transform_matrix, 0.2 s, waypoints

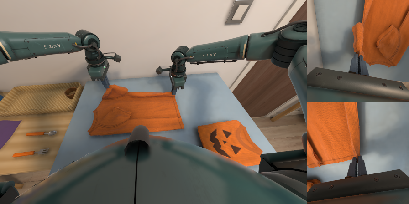R 509 -159 47, 0 -1 -100, 100 1 0, 4. L 534 182 106, -1 1 -100, -100 8 1, 3. Base. Head -6 52. Camera 104 -8 488, 62 -6 -78, -10 -99 0
right matrix: -0.014 1.000 0.002 0.509 1.000 0.014 -0.008 -0.159 -0.008 0.002 -1.000 0.047; gripper: 0.004
left matrix: -0.077 -0.997 -0.008 0.534 -0.997 0.077 0.007 0.182 -0.006 0.008 -1.000 0.106; gripper: 0.003
base: 0.000 0.000 0.000
head: -0.100 0.902

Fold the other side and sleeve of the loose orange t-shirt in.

right matrix: -0.014 1.000 0.001 0.503 1.000 0.014 -0.008 -0.160 -0.008 0.001 -1.000 0.048
left matrix: 0.073 -0.997 -0.007 0.515 -0.997 -0.073 0.006 0.182 -0.007 0.007 -1.000 0.107
